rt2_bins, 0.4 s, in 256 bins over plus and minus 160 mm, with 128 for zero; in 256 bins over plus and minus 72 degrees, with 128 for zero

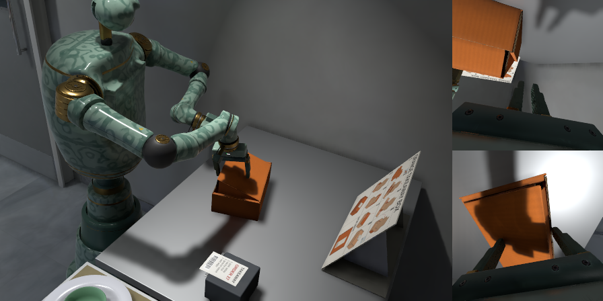R 510 -58 111, 15 12 -98, -99 5 -14, 97. L 462 143 143, 95 -2 -30, 2 100 -1, 16. Base. Camera 675 -1262 980, -13 83 -54, 98 20 6

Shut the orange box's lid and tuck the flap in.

0 122 128 120 129 148 128 1 128 128 128 128 128 128 217 128 128 128
